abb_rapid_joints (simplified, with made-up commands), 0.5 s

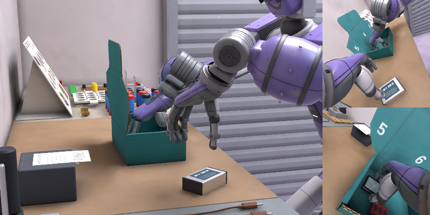R joints 98 14 -67 106 31 -102 71, 533 42 847, 0 0 -100, 100 2 0, 47, tips 15 16 124, 22 77 125, 4 77 125, -13 77 122. L joints 89 73 -41 111 102 -74 -25, 473 263 923, 0 0 -100, -52 86 0, 69, tips 15 -5 124, 21 -89 126, 4 -89 125, -13 -90 122. Torso joints 310. Base. Camera 767 1182 1197, -22 -95 -21, -97 23 -1
T_ROB_R: MoveAbsJ [98.0,14.1,-67.4,106.1,31.3,-101.9,70.8], v10, fine, tool0;
T_ROB_R: g_MoveTo 46.6;
T_ROB_R: Set_thumb [14.7,15.6,124.3];
T_ROB_R: Set_index [21.7,77.2,125.4];
T_ROB_R: Set_middle [4.1,77.2,124.8];
T_ROB_R: Set_ring [-13.2,76.7,121.6];
T_ROB_L: MoveAbsJ [89.0,73.2,-40.5,111.3,102.1,-74.4,-25.2], v10, fine, tool0;
T_ROB_L: g_MoveTo 69.3;
T_ROB_L: Set_thumb [15.0,-4.7,124.4];
T_ROB_L: Set_index [21.2,-89.0,125.5];
T_ROB_L: Set_middle [3.8,-89.0,125.4];
T_ROB_L: Set_ring [-12.9,-89.9,121.6];
Set_torso [310.1];
Set_base [0.0,0.0,0.0];

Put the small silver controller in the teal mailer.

T_ROB_R: MoveAbsJ [108.4,18.2,-61.5,109.6,46.9,-101.5,60.2], v200, fine, tool0;
T_ROB_R: g_MoveTo 53.1;
T_ROB_R: Set_thumb [14.6,12.3,124.2];
T_ROB_R: Set_index [21.7,80.2,125.4];
T_ROB_R: Set_middle [4.1,80.2,124.8];
T_ROB_R: Set_ring [-13.0,81.6,121.6];
T_ROB_L: MoveAbsJ [82.3,80.2,-40.8,115.7,102.3,-66.0,-24.9], v80, fine, tool0;
T_ROB_L: g_MoveTo 70.1;
T_ROB_L: Set_thumb [15.1,-4.1,124.3];
T_ROB_L: Set_index [21.1,-89.3,125.5];
T_ROB_L: Set_middle [3.9,-88.9,125.4];
T_ROB_L: Set_ring [-12.8,-90.3,121.6];
Set_torso [309.0];
Set_base [0.1,0.0,0.0];
